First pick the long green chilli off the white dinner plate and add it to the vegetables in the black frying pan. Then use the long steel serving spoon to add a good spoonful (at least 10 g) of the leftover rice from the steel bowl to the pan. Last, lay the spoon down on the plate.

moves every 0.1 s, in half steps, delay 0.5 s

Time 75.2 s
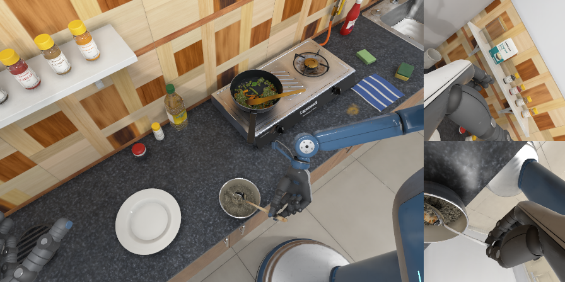C559 R540747317437516424547585479000t521556676i533573678m508575677r486562579l469560572e669671372 L408612277516500599597481485136t521515675i530352677m506351678r482350673l460353646e513670172

R478452490478520482500
R477458494478518482500e488518482
R476464498478518484500
R477470502475516485500
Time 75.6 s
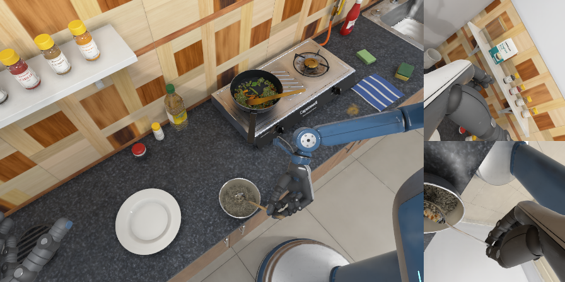C559 R536734315430516431555575462000t521556676i533573678m508575677r486562579l469560572e669671372 L408612277516500599597481485136t521515675i530352677m506351678r482350673l460353646e513670172

R479474509473514484500
R478478511473512484500
R480482511476512487500
R485488508482510491500
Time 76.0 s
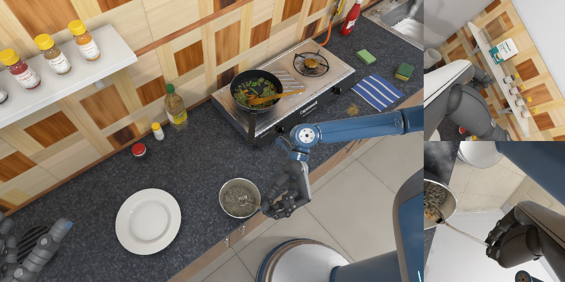C559 R531726314423517438558561445000t521556676i533573678m508575677r486562579l469560572e669673369 L408612277516500599597481485136t521515675i530352677m506351678r482350673l460353646e513670172

R490490506488506492500
R495494503493502496500
R500496500498502501500
hold
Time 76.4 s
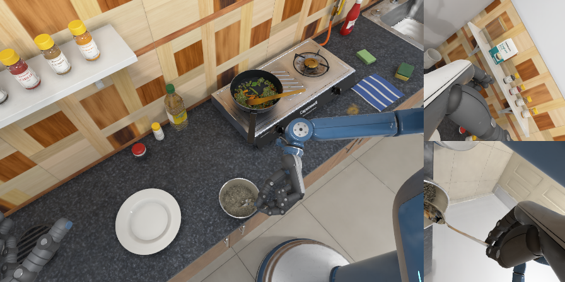C559 R525720317419516444557539428000t521556676i533573678m508575677r486562579l469560572e665676367 L408612277515500599597481485136t521515675i530352677m506351678r482350673l460353646e513670172

Rm500492497
hold
hold
hold
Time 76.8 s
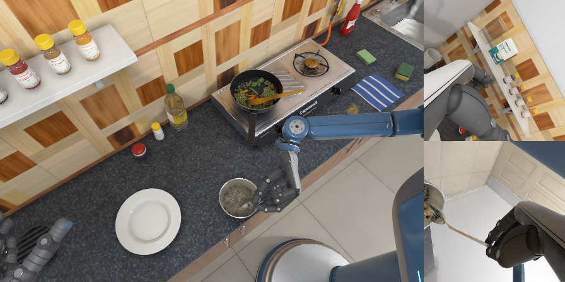C559 R523719318418516445557532424000t521556676i533573678m508575677r486562579l469560572e663677367 L408612277515500599597481485136t521515675i530352677m506351678r482350673l460353646e513670172

hold
hold
hold
R500510500498498499500
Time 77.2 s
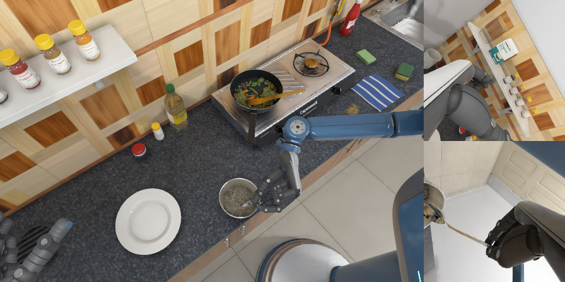C559 R523719318417515446556532424000t521556676i533573678m508575678r486562579l469560572e664677366 L408612277515500599597481485136t521515675i530352677m506351678r482350673l460353646e513670172

R499520502494498498500
R497522505494500498500
R496518507
R495514511
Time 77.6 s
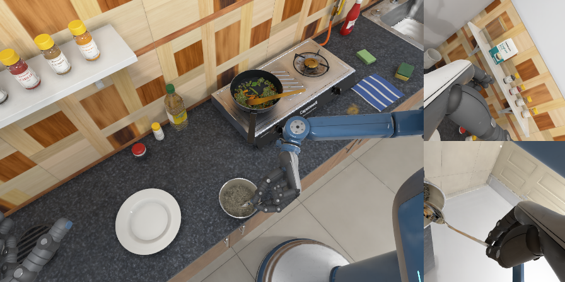C559 R523719318417515446556532424000t521556676i533573678m508575678r486562579l469560572e664677366 L408612277516500599597481485136t521515675i530352677m506351678r482350673l460353646e513670172

R494512513500500500500
R494512513
R495512511502500501500
R495514511
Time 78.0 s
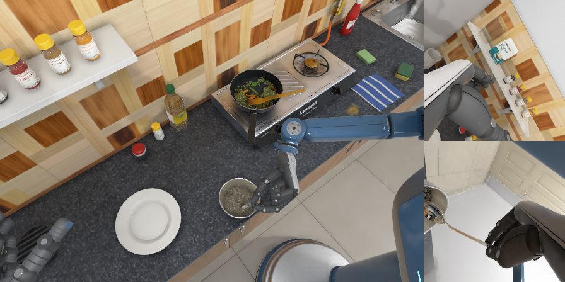C559 R522723319418514445557529423000t521556676i533573678m508575678r486562579l469560572e662679366 L408612277515500599597481485136t521515675i530352677m506351678r482350673l460353646e513670172

R494512513504500501500
R494512513503500503500
R495512511503500503500
hold
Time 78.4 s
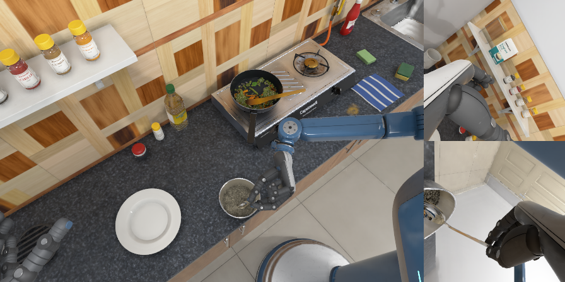C559 R520726322418514445557529423000t521556676i533573678m508575678r486562579l469560572e659680367 L408612277515500599597481485136t521515675i530352677m506351678r482350673l460353646e513670172

R502502501
hold
hold
hold
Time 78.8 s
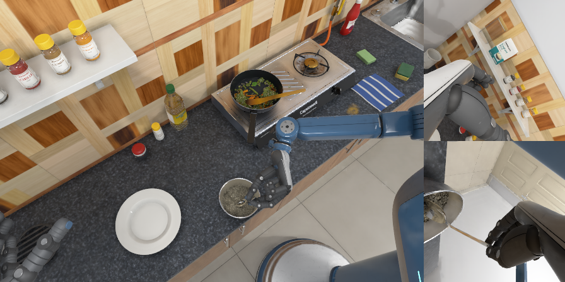C559 R519729324418513445556531424000t521556676i533573678m508575678r486562579l469560572e657680367 L408612277515500599597481485136t521515675i530352677m506351678r482350673l460353646e513670172

hold
hold
hold
hold
